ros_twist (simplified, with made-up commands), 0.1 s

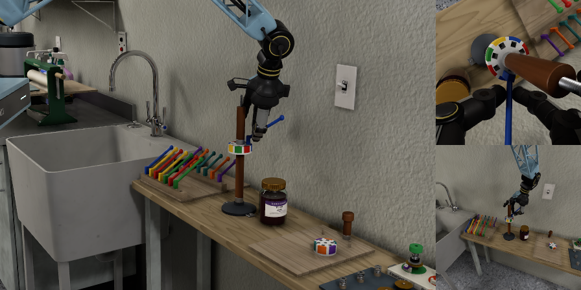R 803 150 238, -10 32 -94, 5 95 32, 6, tips 0 -15 175, 30 96 176, 0 14 178, -30 95 177. Camera 579 -1423 612, 7 96 -25, 100 -7 1

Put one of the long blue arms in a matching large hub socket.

twist: {linear: {x: 0.007, y: -0.021, z: 0.095}, angular: {x: 0.00, y: 0.00, z: 0.00}}
gripper: {position: 0.010}
thumb: {thumb_x: 0.000, thumb_y: 0.000, thumb_z: 0.000}
index: {index_x: 0.000, index_y: 0.000, index_z: 0.000}
middle: {middle_x: 0.000, middle_y: 0.000, middle_z: 0.000}
ring: {ring_x: 0.000, ring_y: 0.000, ring_z: 0.000}
